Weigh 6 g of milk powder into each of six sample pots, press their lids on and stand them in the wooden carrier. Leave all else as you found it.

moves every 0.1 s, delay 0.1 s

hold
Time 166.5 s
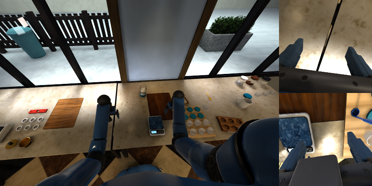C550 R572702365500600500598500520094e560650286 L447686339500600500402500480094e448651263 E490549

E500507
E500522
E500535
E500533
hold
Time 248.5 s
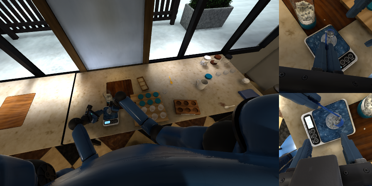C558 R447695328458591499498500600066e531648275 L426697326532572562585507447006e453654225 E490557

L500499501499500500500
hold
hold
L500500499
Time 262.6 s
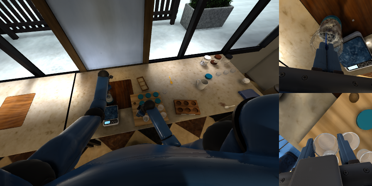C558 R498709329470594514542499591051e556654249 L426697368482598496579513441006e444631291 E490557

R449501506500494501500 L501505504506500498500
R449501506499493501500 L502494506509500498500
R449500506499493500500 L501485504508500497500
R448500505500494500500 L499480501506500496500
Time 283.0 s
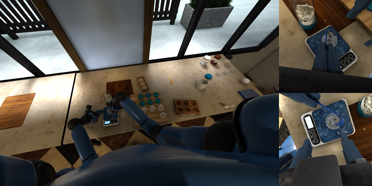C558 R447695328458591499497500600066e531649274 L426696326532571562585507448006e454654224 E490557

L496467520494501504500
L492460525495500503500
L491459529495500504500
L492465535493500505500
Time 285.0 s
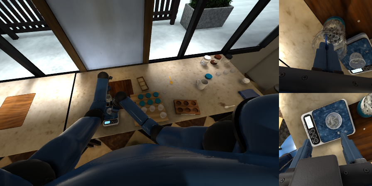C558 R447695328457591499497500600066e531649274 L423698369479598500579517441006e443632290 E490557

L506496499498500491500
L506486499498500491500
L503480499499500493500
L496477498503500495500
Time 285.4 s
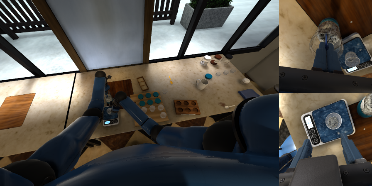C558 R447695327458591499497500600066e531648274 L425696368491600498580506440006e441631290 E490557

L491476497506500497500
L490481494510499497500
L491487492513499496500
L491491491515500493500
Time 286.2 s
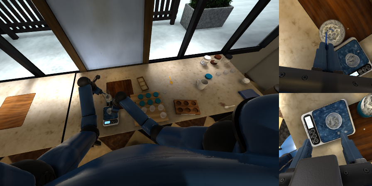C558 R447695328457591499497500600066e531649274 L419684363510594532582510444006e437644271 E490557

L496491495510500492500
L500480500502500499500
L504469502493500505500
L508471495490500507500
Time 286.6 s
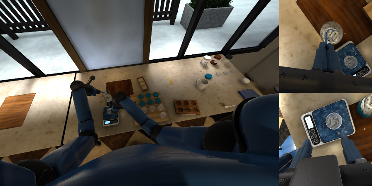C558 R447695328458591499497500600066e531649274 L418679361517589542583510445006e436647265 E490557

L510480484491500507500
L511491472493500505500
L512501464495500503500
L511512463
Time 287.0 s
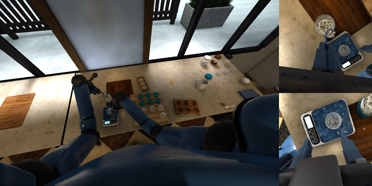C558 R447695327457591499497500600066e531648273 L421670354508595530582510444006e437646266 E490557

L510521465500500500500
L509529469502500499500
L508532472503500498500
L507532474503500497500
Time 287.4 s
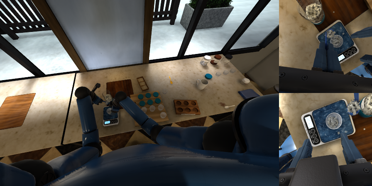C558 R447695328458591499497500600066e531649274 L426679340508595529582510444006e443652251 E490557

L506529476503500497500
L502521483508500494500
L497512489513500491500
L494509492514500489500
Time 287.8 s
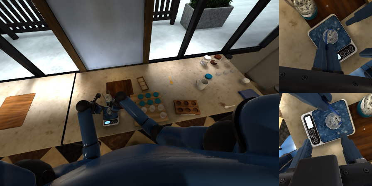C558 R447695328457591499497500600066e531649274 L428691329515591539583509445006e447654235 E490557

L494508493514500489500
L496508495513500490500
L497507496510499492500
L499504497506499496500
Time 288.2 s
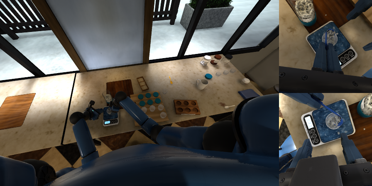C558 R447695328458591499497500600066e531649274 L426695326529578556584507447006e452654226 E490557

L500501499
hold
hold
hold
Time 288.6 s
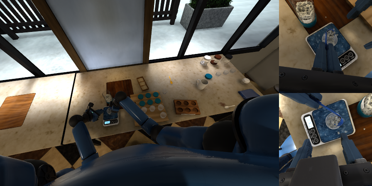C558 R447695328458591499497500600066e531649274 L426696326530575559585508448006e453654224 E490557

hold
hold
L499507497509501493500
L497511494516501488500
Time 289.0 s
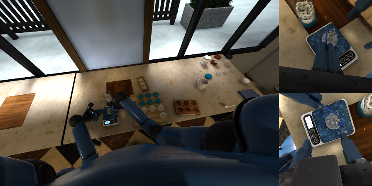C558 R447695328458591499497500600066e531649274 L426696326531574560585508447006e453654224 E490557

L499502497505500496500
L502491503490500508500
L502491504489500508500
L501497502
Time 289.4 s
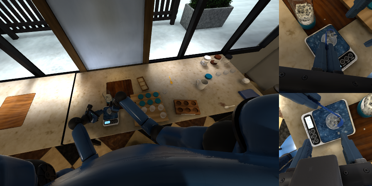C558 R447695328458591499497500600066e531649274 L426696326532572561585508447006e454654224 E490557

hold
hold
hold
hold
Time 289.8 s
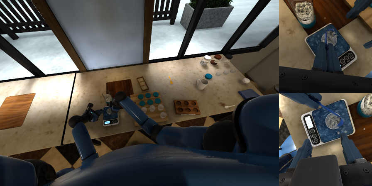C558 R447695328458591499497500600066e531649274 L426696326532573560585507447006e453654224 E490557

hold
hold
hold
hold
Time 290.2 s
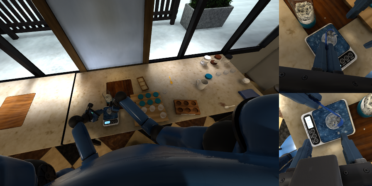C558 R447695328458591499497500600066e531649274 L426696326532573560585507447006e453654224 E490557

hold
L501496501496500504500
L503493503491500507500
L504490506488500509500
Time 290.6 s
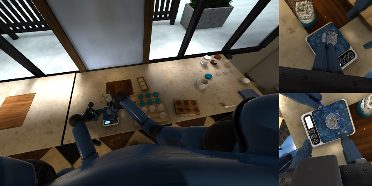C558 R447695328458591499497500600066e531649274 L427695326529577557584508447006e453654225 E490557

L504488508487500510500
L502483512488500509500
L499475517491500507500
L496466523493500505500
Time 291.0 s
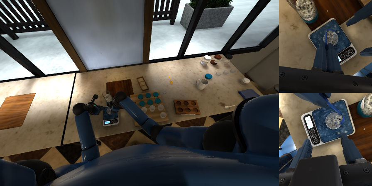C558 R447695328458591499497500600066e531649274 L428690329518588543583509446006e448654232 E490557

L493461528495500504500
L492462534495500503500
L491469539496500503500
L489482544498500502500
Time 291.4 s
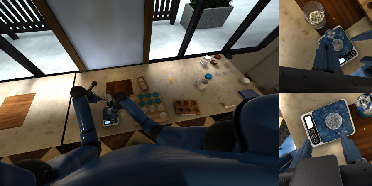C558 R447695328458591499497500600066e531649274 L424672344512593534583510445006e441652252 E490557

L488495546
L491501537
L494502523
L497501510
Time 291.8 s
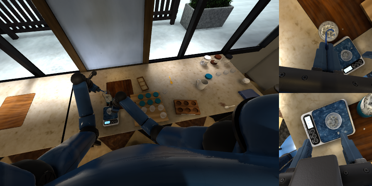C558 R447695327458591499497500600066e531648273 L420670361511594532583509445006e436644270 E490557

L499499502
L500499500
hold
hold
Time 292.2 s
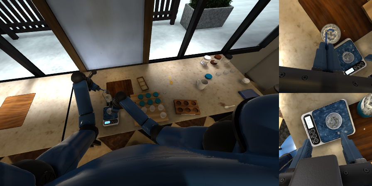C558 R447695328458591499497500600066e531649274 L419670363511594533583510445006e435643272 E490557

hold
hold
hold
hold
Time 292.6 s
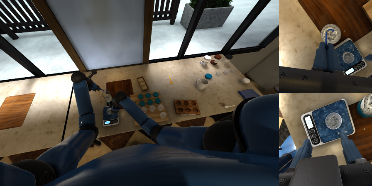C558 R447695327458591499497500600066e531648274 L419670363511594533583510445006e435643272 E490557

R496505502500502499500
R491511506500504498500
R483520510499507496500
R478528513499510495500
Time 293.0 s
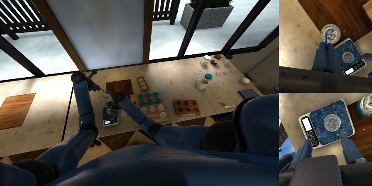C558 R445697329459591500500500600066e529648275 L419670363511594533583510445006e435643272 E490557

R479530513500510495500
R483528509500508496500
R487525506
R490523503
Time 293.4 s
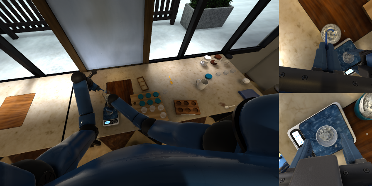C558 R436711334466594504515501599066e518641281 L419670363511594533583510445006e436643272 E490557

R493519501
R495514501
R498507501
R499502500
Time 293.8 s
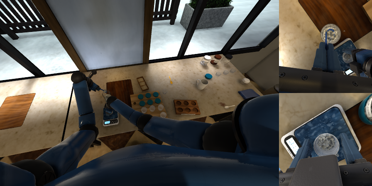C558 R433719335466594505515501599066e512637285 L419670363511594533583510445006e435643272 E490557

hold
R500499500500500500496
hold
hold
hold
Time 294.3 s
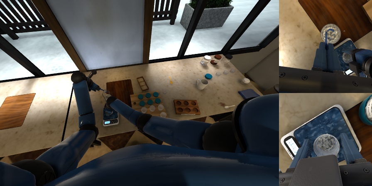C558 R432719335466594505515501599066e511636286 L419670363511594533583510445006e435643272 E490557

R500500500500500500496
hold
R500499499500500500496
hold
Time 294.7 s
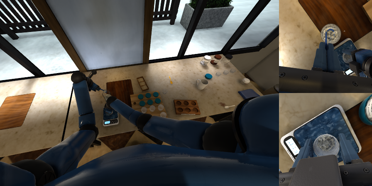C558 R432719335466594505515501599058e511636286 L419670363511594533583510445006e436643272 E490557

R501500500501500500496
hold
R500500500500500500496
hold
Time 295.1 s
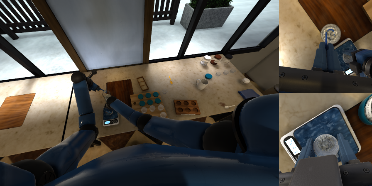C558 R433719335466594505515500599052e512637285 L419670363511594533583510445006e435643272 E490557

hold
hold
R500492500
R503484499
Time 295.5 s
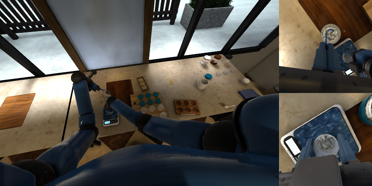C558 R433719335466594505515500599051e512636285 L419670363511594533583510445006e435643272 E490557

R515480498500502500500
R530480497500504500500
R543487495500505500500
R550495494500506500500
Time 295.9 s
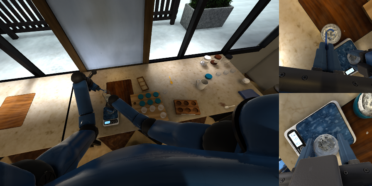C558 R439711334466594506518500598051e520643280 L419670363511594533583510445006e436643272 E490557

R553499494500507500500
R553499494499507500500
R552500494499506499500
R552500494500506499500
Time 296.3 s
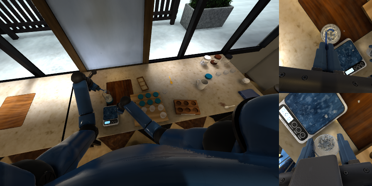C558 R459710332466594509526500597051e537651270 L419670363511594533583510445006e435643272 E490557

R552500494500507500500
R552500494500507500500
R552500495500506499500
R552499494500506499500
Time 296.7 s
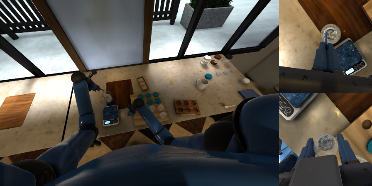C558 R482709330468594512535501594051e550654258 L419670363511594533583510445006e435643272 E490557

R552499494500507500500
R552500495500507500500
R552500495500506499500
R552500494500506499500
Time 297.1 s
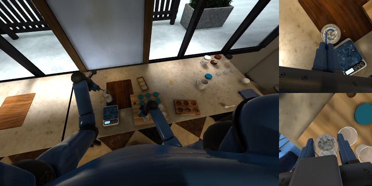C558 R508709328469594515546501589051e557654245 L419670363511594533583510445006e435643272 E490557

R552500494500507499500
R548502495500506499500
R534513496500504499500
R518524498
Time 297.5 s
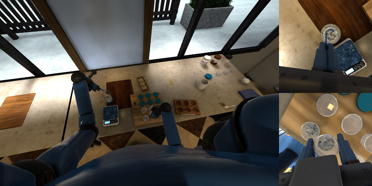C558 R527709326470594518553501585051e556653236 L419670363511594533583510445006e435643272 E490557

R507529500
R502526501500501500500
R500518500
R500509500
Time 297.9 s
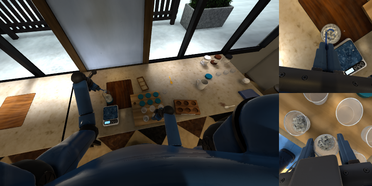C558 R535719326471594518555501584051e555653236 L419670363511594533583510445006e435643272 E490557

R500503500
hold
hold
R500500500500500500515
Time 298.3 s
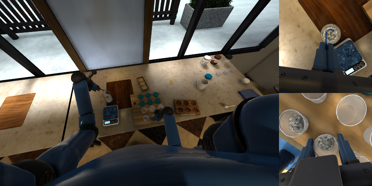C558 R535723326471594518555501583051e555653236 L419670363511594533583510445006e435643272 E490557

hold
hold
hold
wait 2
R500497500
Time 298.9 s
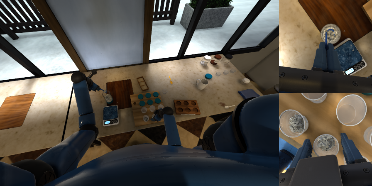C558 R535723326471594518555500583066e555653236 L419670363511594533583510445006e435643272 E490557

R500491500
R502480499
R504469500
R515470500
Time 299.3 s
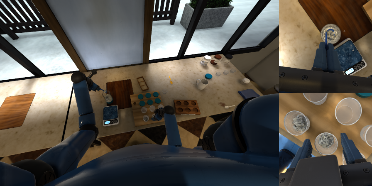C558 R535716325471594519556500583066e555653235 L419670363511594533583510445006e435643272 E490557

R531482501
R541492502
R543495502
R536497501
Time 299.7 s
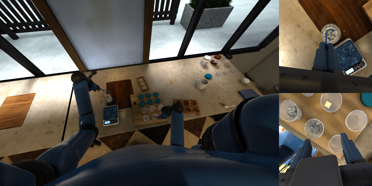C558 R549709326471594519555501583066e552653236 L419670363511594533583510445006e435643272 E490557

R525498501
R514499501
R505499500
hold
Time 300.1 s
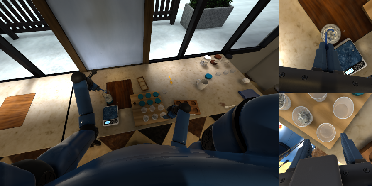C558 R559708327471594519555501583066e550654240 L419670363511594533583510445006e435643272 E490557

R500500500
hold
R499504501
R497511502
R494519504
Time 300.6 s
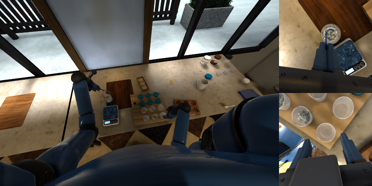C558 R558709327471594519555500583066e551654240 L419670363511594533583510445006e435643272 E490557

R492525506
R492526506
R493522504
R496514502
